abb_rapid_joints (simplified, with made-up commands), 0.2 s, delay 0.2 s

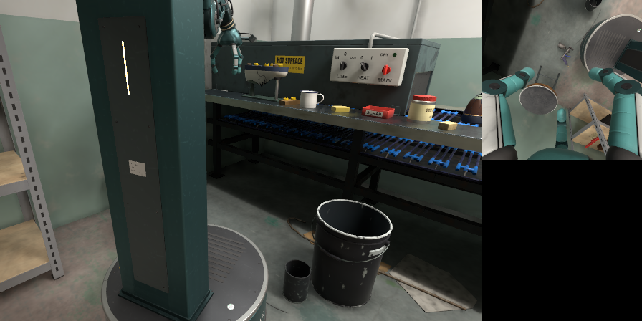R joints -17 6 111 -20 -82 -151, 452 78 860, 0 0 -100, -97 26 0, 99, tips 0 -58 153, 50 29 153, -50 29 153. Torso joints 705. Base. Camera -604 -432 910, 86 36 -35, 40 -92 3
MoveAbsJ [-17.4,5.8,111.2,-20.3,-82.1,-151.2], v10, fine, tool0;
g_MoveTo 98.8;
Set_thumb [0.0,-58.1,152.9];
Set_index [49.8,28.7,152.7];
Set_middle [-49.8,28.8,152.7];
Set_torso [704.6];
Set_base [0.0,0.0,0.0];

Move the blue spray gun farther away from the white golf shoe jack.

MoveAbsJ [-17.5,6.1,112.0,-20.2,-83.1,-151.6], v150, fine, tool0;
Set_index [50.1,29.0,152.7];
Set_middle [-50.1,29.0,152.7];
Set_torso [661.4];
Set_base [0.3,0.0,0.0];
